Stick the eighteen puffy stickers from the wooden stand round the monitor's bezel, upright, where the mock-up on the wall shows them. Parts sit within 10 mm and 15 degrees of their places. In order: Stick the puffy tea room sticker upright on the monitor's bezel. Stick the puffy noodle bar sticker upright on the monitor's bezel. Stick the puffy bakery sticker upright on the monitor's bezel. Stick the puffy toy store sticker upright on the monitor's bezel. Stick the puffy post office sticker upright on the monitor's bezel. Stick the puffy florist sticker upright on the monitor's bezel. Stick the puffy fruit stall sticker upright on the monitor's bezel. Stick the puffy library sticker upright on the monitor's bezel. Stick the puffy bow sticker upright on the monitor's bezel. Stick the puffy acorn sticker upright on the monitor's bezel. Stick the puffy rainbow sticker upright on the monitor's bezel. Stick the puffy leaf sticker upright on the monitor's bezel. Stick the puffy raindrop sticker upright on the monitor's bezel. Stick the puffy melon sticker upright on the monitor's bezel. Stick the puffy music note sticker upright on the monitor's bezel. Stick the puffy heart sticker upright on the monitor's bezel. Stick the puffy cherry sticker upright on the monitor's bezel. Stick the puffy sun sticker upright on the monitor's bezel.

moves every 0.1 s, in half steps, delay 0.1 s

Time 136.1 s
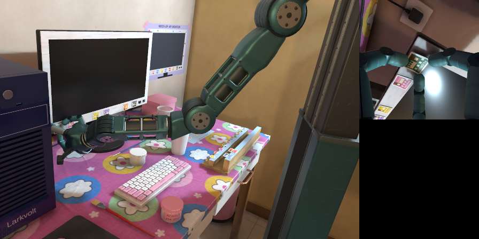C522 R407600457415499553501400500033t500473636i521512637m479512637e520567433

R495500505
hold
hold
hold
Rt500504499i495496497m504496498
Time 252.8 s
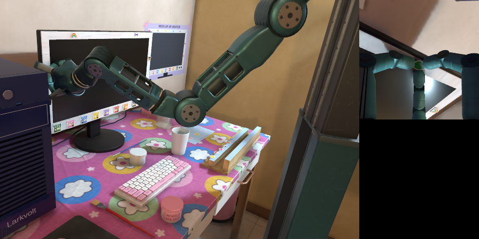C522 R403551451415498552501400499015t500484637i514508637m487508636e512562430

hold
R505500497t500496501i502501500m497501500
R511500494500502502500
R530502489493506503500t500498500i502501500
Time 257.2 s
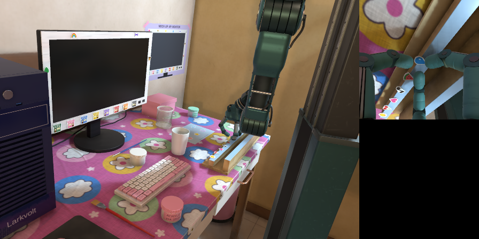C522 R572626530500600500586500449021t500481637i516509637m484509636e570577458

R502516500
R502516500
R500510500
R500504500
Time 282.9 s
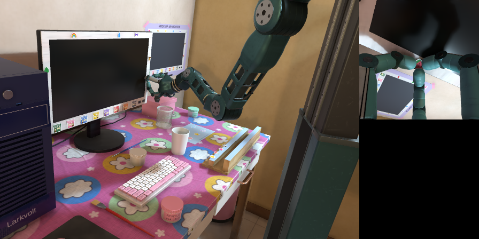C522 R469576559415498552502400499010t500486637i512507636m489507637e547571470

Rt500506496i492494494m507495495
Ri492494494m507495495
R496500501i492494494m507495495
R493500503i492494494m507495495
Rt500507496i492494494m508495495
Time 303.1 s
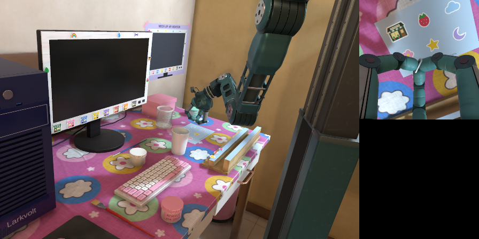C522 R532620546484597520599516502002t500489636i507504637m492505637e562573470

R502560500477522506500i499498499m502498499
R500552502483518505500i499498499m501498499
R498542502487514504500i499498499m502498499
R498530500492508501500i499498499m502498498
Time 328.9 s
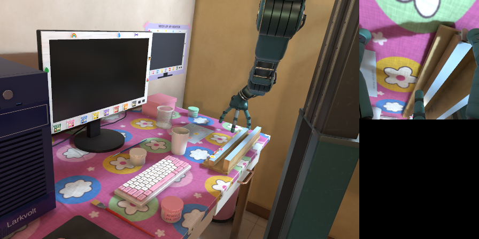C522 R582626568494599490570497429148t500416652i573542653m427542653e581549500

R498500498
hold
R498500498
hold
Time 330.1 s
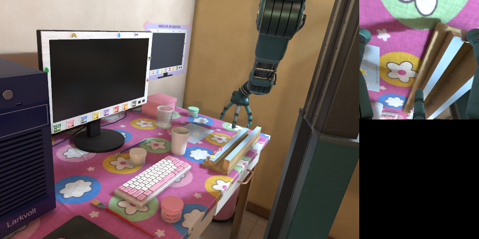C522 R582618568494599490570497428148t500416652i572542653m427542653e580552497

R458476474
R440488464502500502500
R423500453i501500500
R412508447
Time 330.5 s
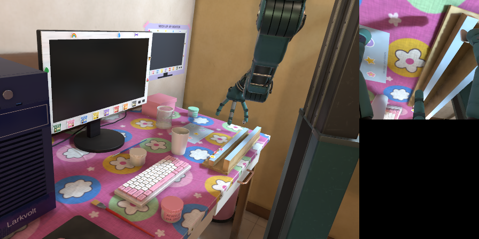C522 R572614562493599491570498428148t500416652i573542653m427542653e574562488

R407518444502500500500
R407526444
R414534447502500502500
R423536455502500502500
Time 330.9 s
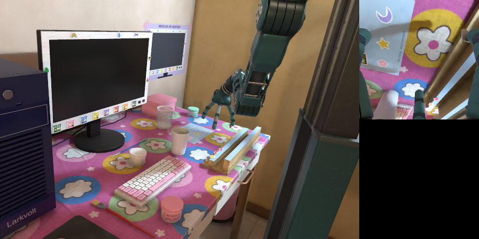C522 R552618550493599492570499428148t500416652i573542652m427542653e565571475

R438534462
R454528473
R473520483
R485514491502500502500
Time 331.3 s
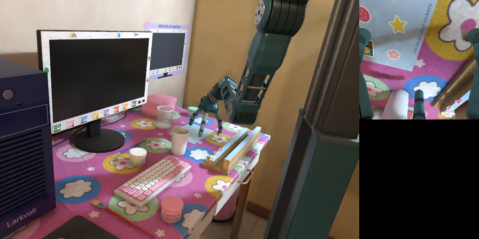C522 R539625543493599493570500428148t500416652i573542652m427542653e561574468

R493508497
hold
Ri499500500
hold
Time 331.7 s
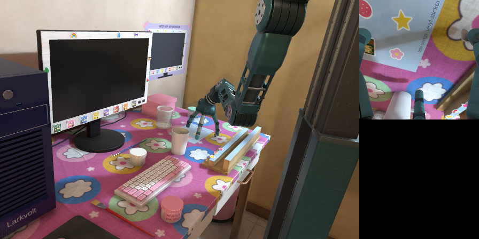C522 R538627542492599494570501428148t500416652i573542652m427542653e561574467

R500500500498500500500
R500496500491500504500
R500492500484500509500
R502490502479500512500
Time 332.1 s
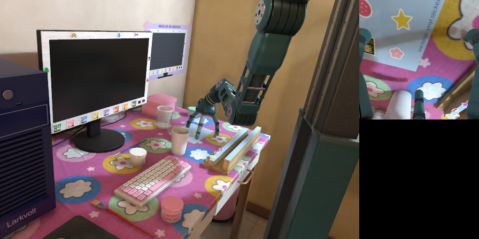C522 R538626542489599489570500428148t500416652i572542653m427542653e561573470

R503490505477500514500
R505490505477500514500
R507494507479500512500i501500500
R504498509486500510500
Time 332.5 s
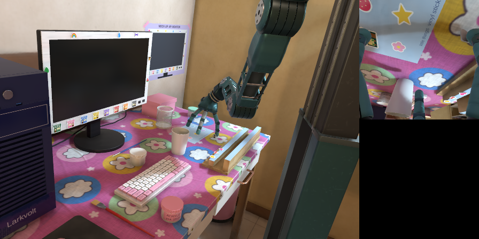C522 R538624542480594473570495429148t500416652i572542653m427542653e564568480

R506500509491500504500
R506500509
R506502509
R504506509504500499500
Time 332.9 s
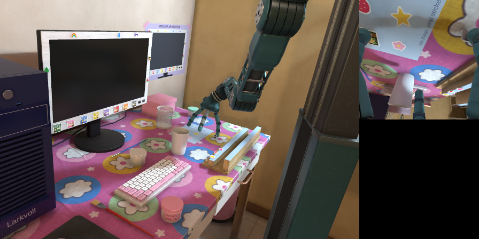C522 R540624544477592467570493429148t500416652i573542652m427542653e565565485

R504506509507500497500
R503510505511500494500
R501512504516500491500
R501514504516500491500
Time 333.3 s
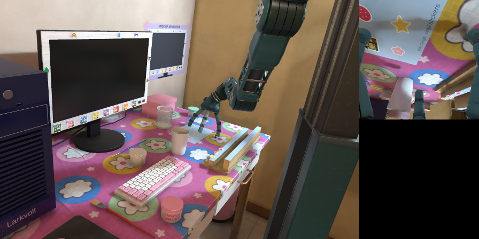C522 R541626546480594473570495429148t500416652i573542652m427542653e564567482

R501512504516500491500
R504514503516500491500
R503514505516500491500
R505512505514500490500
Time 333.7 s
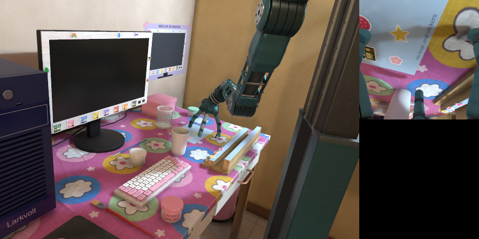C522 R542629547487598485570499428148t500416652i574542652m427542653e563570477

R505508507512500492500
R504506509509500496500
R504504509505500497500
R505504507502500498500
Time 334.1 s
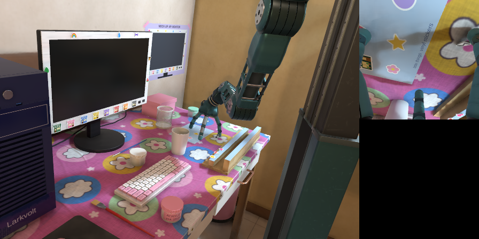C522 R543631549492599493570501428148t500416652i573542652m427542653e562571475

R505500507
R503500505
hold
hold
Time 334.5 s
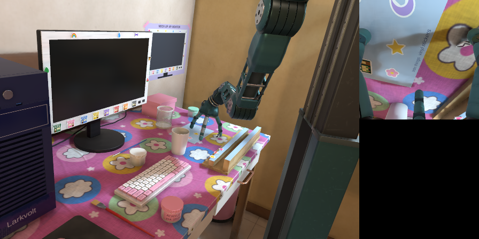C522 R543631550492599493570501428148t500416652i573542652m427542653e563570475

hold
Ri499499500
R502498502
R503496507
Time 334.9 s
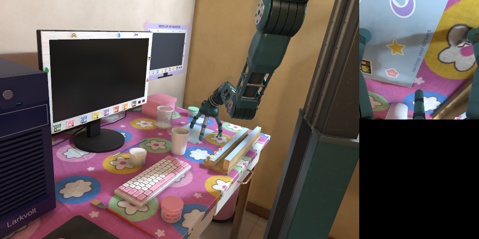C522 R543631550492599494570501428148t500416652i573542653m427542653e563570476

R506492509
R506488511i501500500
R506484509
R506478509
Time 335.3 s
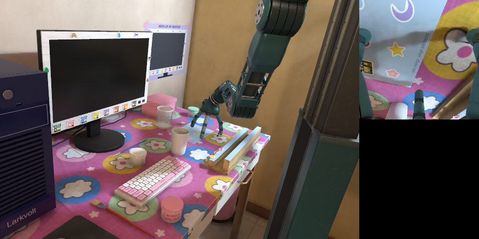C522 R545629552492599494570501428148t500416652i573542652m427542653e563569478

R505476507
R501476504
R502482500
hold
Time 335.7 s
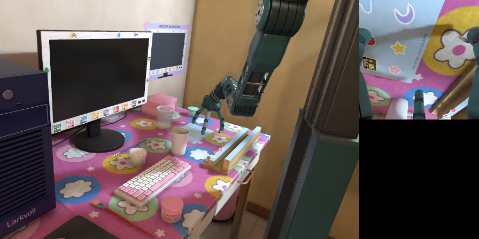C522 R545624554492599494570501428148t500416652i573542652m427542653e563569479

hold
hold
R502494500
R506486501
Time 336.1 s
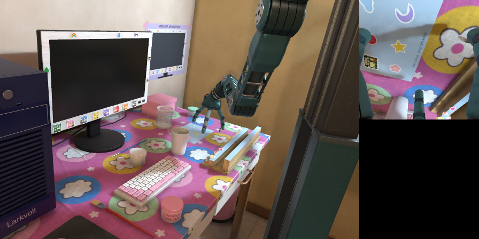C522 R546623554492599493570501428148t500416652i573542652m427542653e563569479

R513480505
R521478506
R531478508
R541482510
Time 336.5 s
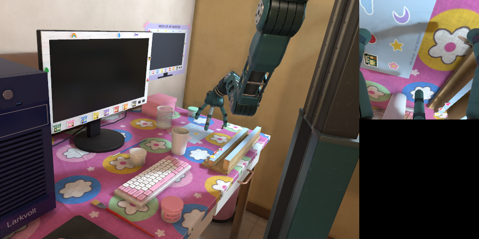C522 R550619555492599494570501428148t500416652i573542652m427542653e565568480

R551486511
R559490513
R561494513
R561498513
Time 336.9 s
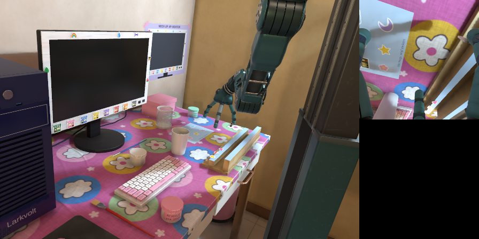C522 R562616558492599494570501428148t500416652i573542652m427542653e570565484

R557504513
R553506512
R545508510
R539508509
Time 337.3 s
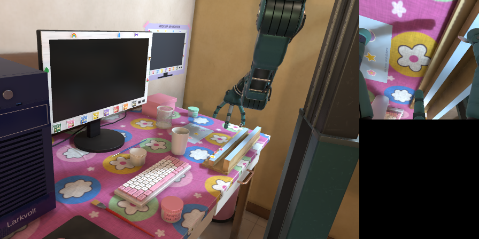C522 R574618560492599493570501428148t500416652i573542652m427542653e576562487

R527508507
R517506505
R508504501
hold
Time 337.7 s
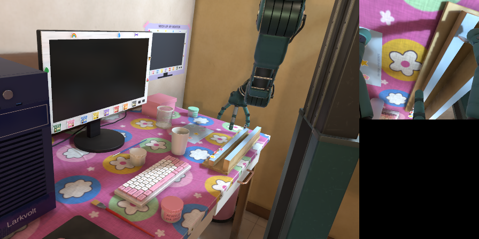C522 R578619561492599493570501428148t500416652i573542652m427542653e578561489

hold
hold
hold
hold
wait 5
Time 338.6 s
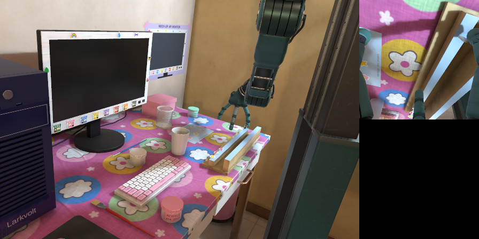C522 R578619561492599494570501428148t500416652i573542652m427542653e578561489

hold
hold
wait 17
R502502502
R503504505
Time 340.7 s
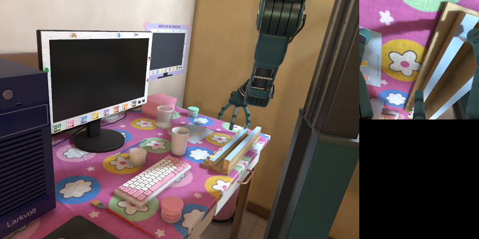C522 R578619561492599494570501428148t500416652i573542652m427542653e578561489

R507504507
R508504510
R508504512
R506506511
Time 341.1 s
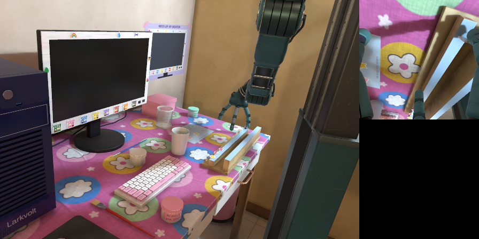C522 R580620563492599493570501428148t500416652i573542652m427542653e579558491

R506506511
R506506511
R506506509
R506508509
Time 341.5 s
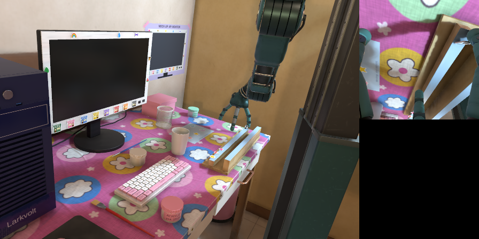C522 R581621566492599493570501428148t500416652i573542652m427542653e580556494

R505508507
R503506505
R501508504
R500508502
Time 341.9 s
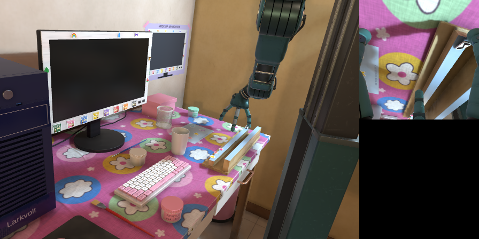C522 R582623567492599494570501428148t500416652i573542652m427542653e581554496

R500506502
R500506500
R500506500
R500508500
